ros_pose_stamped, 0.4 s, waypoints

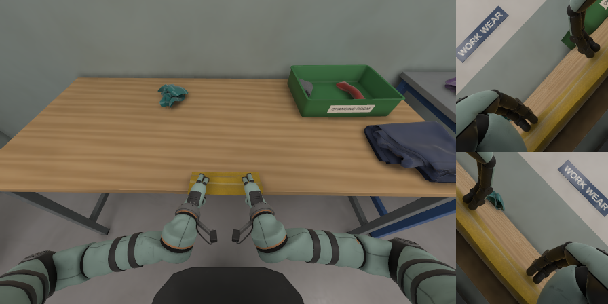R 410 -62 13, 54 7 -84, 83 11 54, 48, tips 13 9 105, 18 69 105, 4 69 106. L 410 78 12, 54 -8 -84, -83 12 -54, 48, tips 12 -9 105, 18 -69 105, 3 -70 105. Base. Head 0 43. Camera 151 0 542, 62 0 -78, 0 -100 0
right_pose: {position: {x: 0.4105, y: -0.0623, z: 0.0129}, orientation: {x: 0.631, y: 0.723, z: 0.212, w: 0.187}}
right_gripper: {position: 0.0475}
right_thumb: {thumb_x: 0.0127, thumb_y: 0.0093, thumb_z: 0.1047}
right_index: {index_x: 0.0176, index_y: 0.0695, index_z: 0.1052}
right_middle: {middle_x: 0.0036, middle_y: 0.0694, middle_z: 0.1055}
left_pose: {position: {x: 0.4098, y: 0.0776, z: 0.0124}, orientation: {x: -0.627, y: 0.725, z: -0.214, w: 0.187}}
left_gripper: {position: 0.0477}
left_thumb: {thumb_x: 0.0124, thumb_y: -0.0093, thumb_z: 0.1047}
left_index: {index_x: 0.0178, index_y: -0.0694, index_z: 0.1054}
left_middle: {middle_x: 0.0030, middle_y: -0.0698, middle_z: 0.1054}
base: {forward: 0.0000, left: 0.0000, turn_left: 0.000}
head: {pan: -0.001, tilt: 0.752}

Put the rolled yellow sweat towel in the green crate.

right_pose: {position: {x: 0.4303, y: -0.0617, z: 0.0349}, orientation: {x: 0.631, y: 0.723, z: 0.212, w: 0.187}}
right_gripper: {position: 0.0479}
right_thumb: {thumb_x: 0.0128, thumb_y: 0.0091, thumb_z: 0.1046}
right_index: {index_x: 0.0176, index_y: 0.0698, index_z: 0.1060}
right_middle: {middle_x: 0.0036, middle_y: 0.0696, middle_z: 0.1055}
left_pose: {position: {x: 0.4306, y: 0.0780, z: 0.0341}, orientation: {x: -0.627, y: 0.725, z: -0.214, w: 0.187}}
left_gripper: {position: 0.0476}
left_thumb: {thumb_x: 0.0126, thumb_y: -0.0094, thumb_z: 0.1046}
left_index: {index_x: 0.0178, index_y: -0.0691, index_z: 0.1054}
left_middle: {middle_x: 0.0030, middle_y: -0.0699, middle_z: 0.1054}
base: {forward: -0.0001, left: 0.0000, turn_left: 0.000}
